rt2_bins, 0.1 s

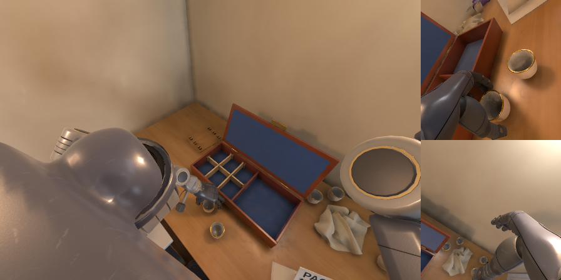R 558 -80 1441, 0 0 -100, 100 0 0, 96, tips 15 -12 123, 21 106 124, 4 106 125, -13 107 122, -28 104 102. L 283 264 827, 0 0 -100, -63 78 0, 78, tips 15 -1 125, 24 -93 125, 6 -93 125, -10 -40 66, -22 -39 59. Base. Head 45 47. Camera 89 59 1560, 48 48 -74, 71 -70 0

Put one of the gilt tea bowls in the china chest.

0 128 128 128 128 128 128 0 128 128 128 128 128 128 128 128 128 128 128 128 128 128 128 128 128 128 128 128 128 51 128 126 128 128 130 128 128 130 128 128 128 128 128 128 128 128 128 128 128 128
